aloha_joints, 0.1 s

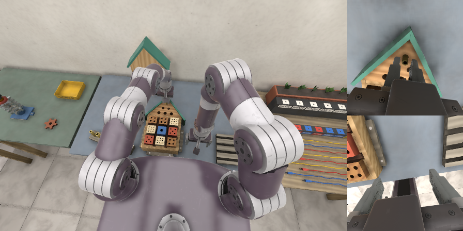R joints -24 28 47 107 0 -3 24, 299 -82 977, 0 0 -100, 0 -100 0, 94. L joints -8 74 15 49 0 41 8, 575 116 932, 0 0 -100, 0 -100 0, 21. Torso joints 905. Base. Camera 10 8 1763, 49 5 -87, 11 -99 0
[-0.142, 1.298, 0.265, 0.861, -0.004, 0.711, 0.141, 0.23, -0.423, 0.496, 0.826, 1.871, 0.003, -0.053, 0.423, 0.99, 0.905, 0.000, 0.000, 0.000]

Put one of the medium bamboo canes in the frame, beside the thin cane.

[-0.118, 1.096, 0.368, 1.056, -0.004, 0.616, 0.116, 0.36, -0.425, 0.495, 0.826, 1.873, 0.002, -0.054, 0.425, 0.99, 0.905, 0.000, 0.000, 0.000]
